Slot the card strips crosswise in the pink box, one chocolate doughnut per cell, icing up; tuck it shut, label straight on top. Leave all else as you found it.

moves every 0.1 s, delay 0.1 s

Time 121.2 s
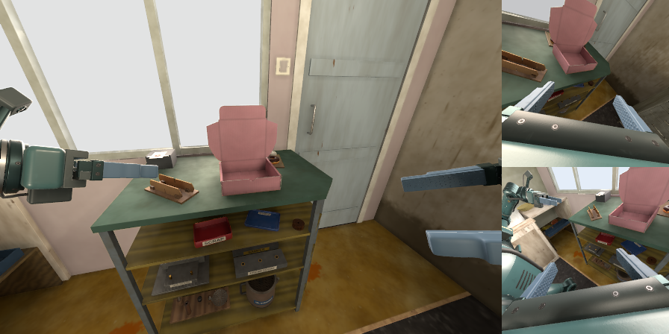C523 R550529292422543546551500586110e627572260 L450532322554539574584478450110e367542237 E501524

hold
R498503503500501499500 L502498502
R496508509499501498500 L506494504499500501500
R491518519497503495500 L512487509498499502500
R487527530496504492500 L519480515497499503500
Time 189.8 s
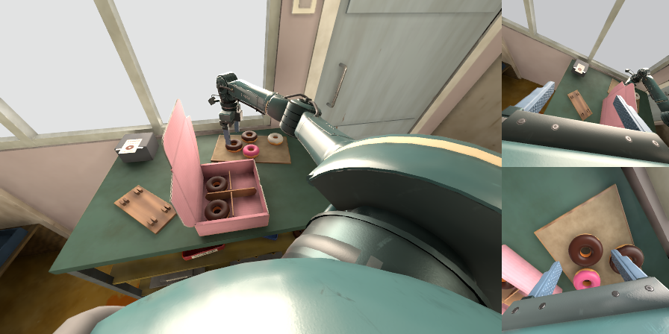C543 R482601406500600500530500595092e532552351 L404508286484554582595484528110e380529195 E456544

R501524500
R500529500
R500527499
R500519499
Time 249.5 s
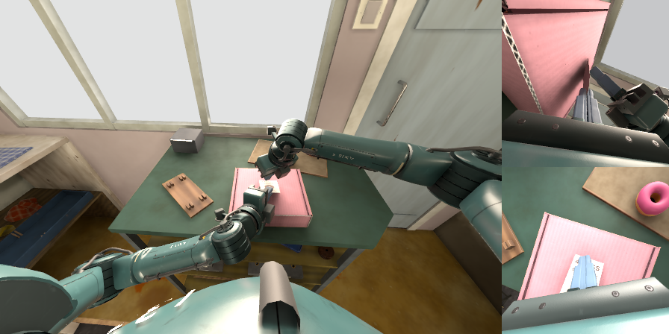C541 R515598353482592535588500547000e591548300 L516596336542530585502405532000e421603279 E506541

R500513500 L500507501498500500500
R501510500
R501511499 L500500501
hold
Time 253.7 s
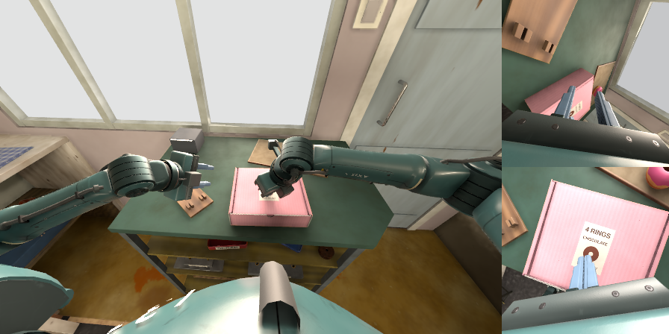C541 R515597338482592534588500547009e597549297 L471586342541563566520423561047e382569275 E506541

R521472502500500500540e516482492 L500496500
R532475502500500500540
R540474503500500500533
R542474503
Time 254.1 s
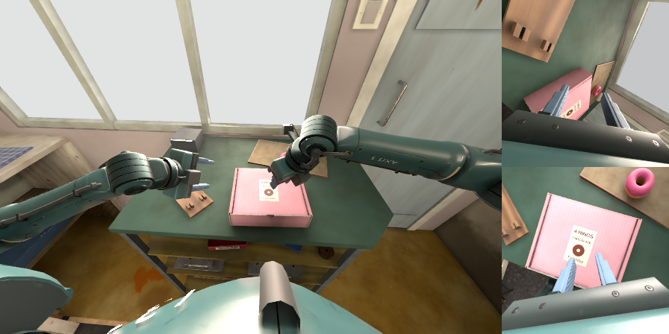C541 R527586339481592535588500547045e606543292 L471585342541563566520423561060e381568275 E506541

R541474503
R539477502
R530482502
R519489502
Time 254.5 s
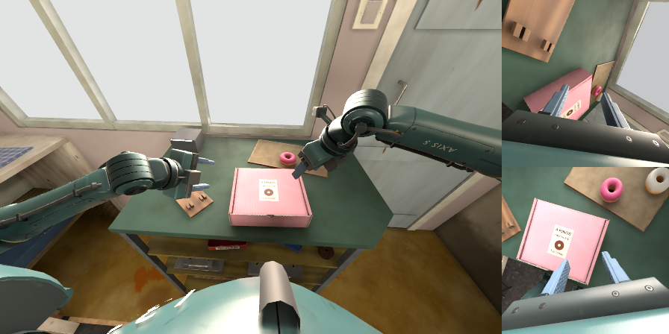C541 R542576339481592535588500547060e616539283 L471585342541563566520423561060e381568275 E506541

R509494501
hold
hold
hold
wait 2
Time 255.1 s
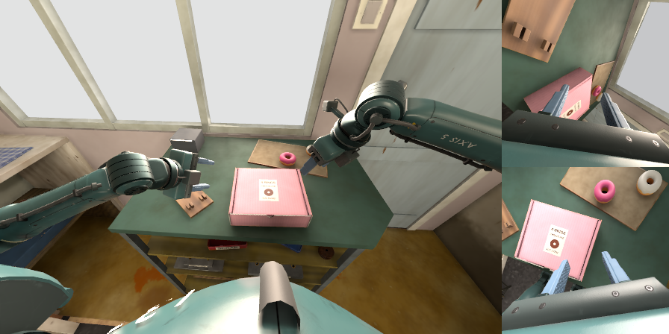C541 R545575340481592535588500547060e617539282 L471585342541563566520423561060e382568275 E506541

R499501501
hold
hold
hold
hold
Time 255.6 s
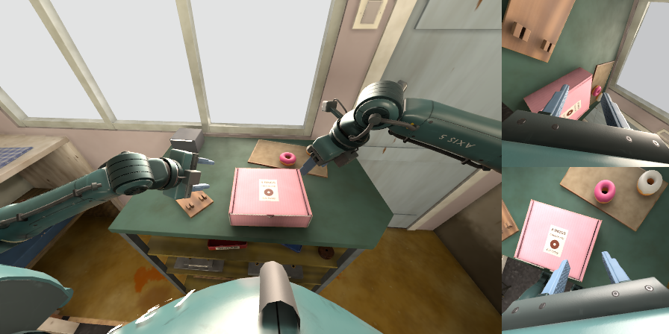C541 R545575340481592535588500547060e617539282 L471585342541563566520423561060e382568275 E506541

hold
hold
hold
hold
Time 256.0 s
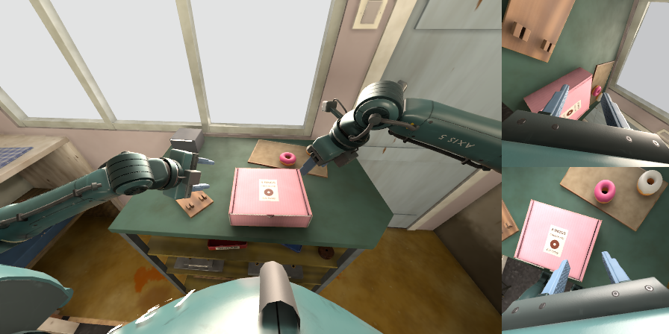C541 R545575340481592535588500547060e617539282 L471585342541563566520423561060e382568275 E506541

hold
hold
hold
hold
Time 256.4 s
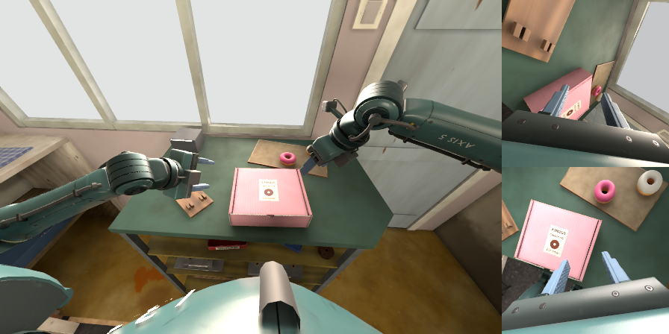C541 R545575340481592535588500547060e617539282 L471585342541563566520423561060e382568275 E506541

done
